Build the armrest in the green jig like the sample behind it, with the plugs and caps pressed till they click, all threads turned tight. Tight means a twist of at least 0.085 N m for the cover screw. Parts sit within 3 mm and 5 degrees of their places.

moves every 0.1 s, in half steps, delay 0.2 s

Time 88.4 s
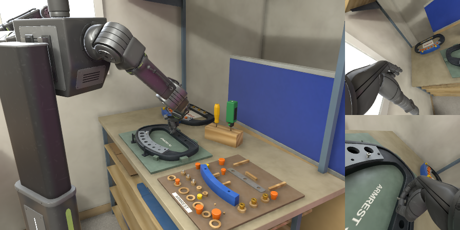C519 R498646584500600500465500594000t515531590i516543591m505538554r491536548l482535544e498569497 L371532606501600501446501416081t513510603i518411604m503410605r489410602l476412586e300520549

R500510498
R500510496
R500508496
R500510496
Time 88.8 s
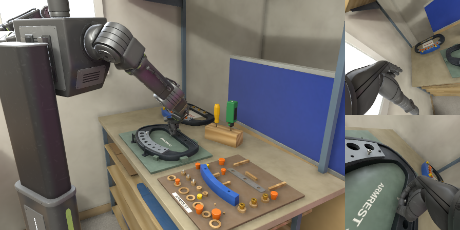C519 R498648584500600500465500594000t515531590i516543591m505538554r491536548l482535544e497569498 L371532606501600501446501416081t513510603i518411604m503410605r489410602l476412586e300520549

R500512496
hold
hold
hold
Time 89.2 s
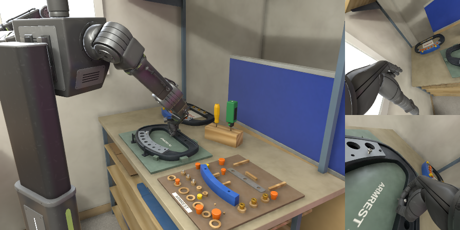C519 R497649584499600500465499594000t515531590i516543591m505538554r491536548l482535544e495569499 L371532605501600501446501416081t513510603i518411604m503410605r489410602l476412586e300520549

hold
hold
R500498496
R498490494
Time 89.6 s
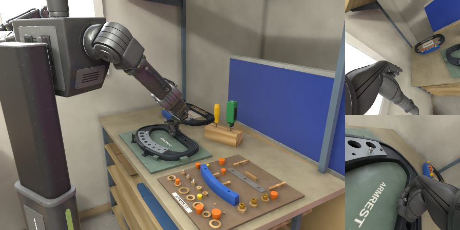C519 R497649584500600500465499594000t515531590i516543591m505538554r491536548l482535544e495570499 L371532606501600501446501416081t513510603i518411604m503410605r489410602l476412586e300520549

R494474494500500500500
R488458492500496498500t500504499i501497499
R471440485502488496500t499503499i500498499m500500501r500500501l500499501
R453432476504480492500m500499502e554486454
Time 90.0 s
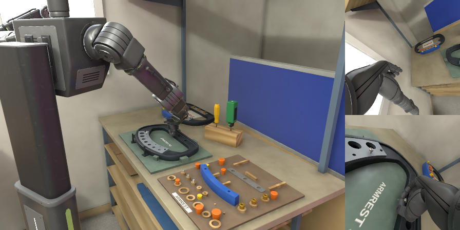C519 R497647583500600500465500594000t515531590i516543591m505538554r491536548l482535544e498569497 L371532606501600500446501416081t513510603i518411604m503410605r489410602l476412586e300520549

R427444467506474490500r500499502e546490454
R405462462508470488500l501500501
R391482460508468488500i501496498
R385492460508468488500t501504498r500500499
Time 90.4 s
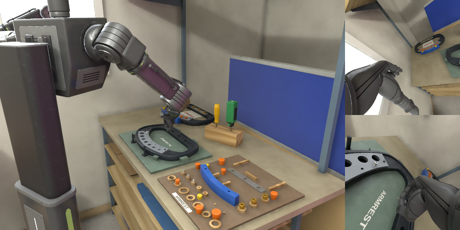C519 R490639581504600503456500590000t514532590i516544592m505537556r491535550l482534545e505568490 L371532606501600501446501416081t513510603i518411604m503410605r489410602l476412586e300520549

R391500462506468490500m500501499r500501499l500500499
R405506466506470490500r500501498
R431520473506474492500
R457530482504480492500m500500499
